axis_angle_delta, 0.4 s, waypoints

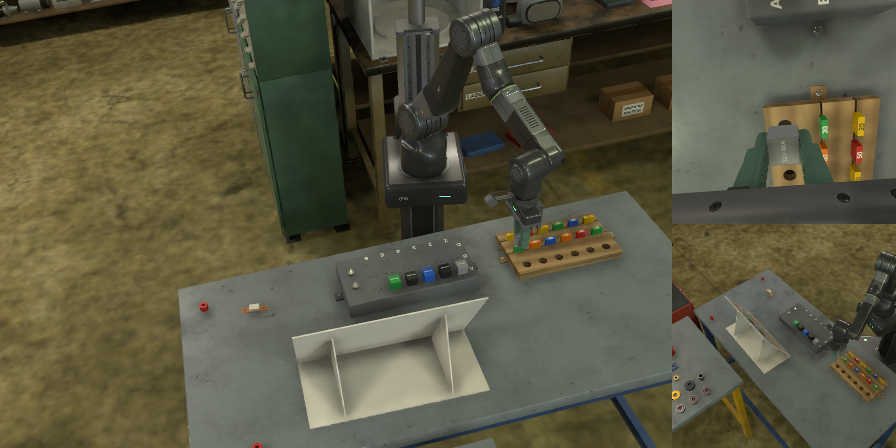R 547 219 120, 0 0 -100, -97 -24 0, 27. Base. Camera 1976 -102 1406, -76 -8 -64, -2 100 -9

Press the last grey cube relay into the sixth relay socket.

position: 3.5 -15.0 0.0; rotation: -0.97 -0.23 -0.07 0.3; gripper: 0.0
base: 0.0 0.0 0.0
